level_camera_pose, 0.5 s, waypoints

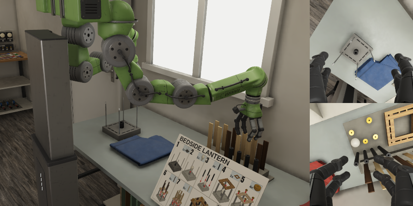R 415 554 1174, 1 100 1, -42 -1 91, 50, tips 18 -33 147, 18 33 147, -18 33 147, -18 -33 147. L -134 486 1785, 0 100 -1, 99 0 -14, 126, tips 18 74 147, 18 -74 147, -18 -74 147, -18 74 147. Base. Camera 826, 1 34 94, 100 -4 0
R604639543501600501458499591050t500500500i500500500m500500500r500500500 L467622696500600499599500486126t500500500i500500500m500500500r500500500 B500500500

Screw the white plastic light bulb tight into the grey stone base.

R600656535500600500458500591050 L466622696
